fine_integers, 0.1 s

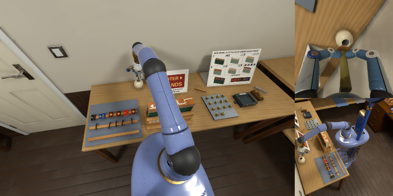R 717 86 953, 16 3 -99, 99 -1 16, 10, tips 0 -14 132, 11 6 132, -12 6 132. Base. Head -10 54. Camera 13 138 1596, 58 -10 -81, -18 -98 0
71664,8584,95344,21600,21462,2078,1049,0,-1417,13227,1104,563,13191,-1166,612,13160,0,0,0,-1762,9410

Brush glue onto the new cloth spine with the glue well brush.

73543,8673,91415,21518,21369,2276,0,0,71,12026,-289,-440,12096,234,-385,12063,13,-2,1,-1754,9408
